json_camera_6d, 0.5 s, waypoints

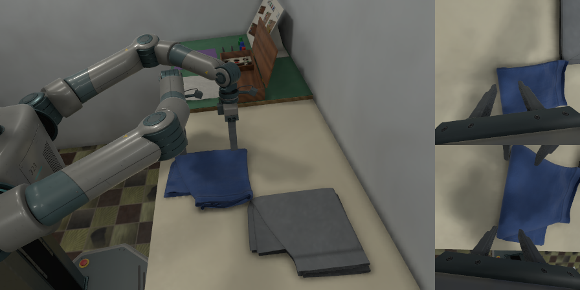R -127 7 1156, 10 86 50, 4 50 -87, 60. L 59 -10 1147, 10 86 50, 3 50 -87, 60. Base. Camera 810, -10 -76 -64
{"right": {"position": [-0.127, 0.007, 1.156], "rotation": [0.994, -0.111, -0.017, 0.041, 0.497, -0.867], "gripper": 0.060}, "left": {"position": [0.059, -0.010, 1.147], "rotation": [0.994, -0.106, -0.025, 0.032, 0.499, -0.866], "gripper": 0.060}, "base": [0.000, 0.000, 0.000]}

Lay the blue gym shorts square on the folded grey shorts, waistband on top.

{"right": {"position": [-0.122, 0.049, 1.193], "rotation": [0.994, -0.111, -0.017, 0.041, 0.498, -0.866], "gripper": 0.060}, "left": {"position": [0.064, 0.029, 1.183], "rotation": [0.994, -0.110, -0.016, 0.041, 0.496, -0.867], "gripper": 0.060}, "base": [0.000, 0.000, 0.000]}
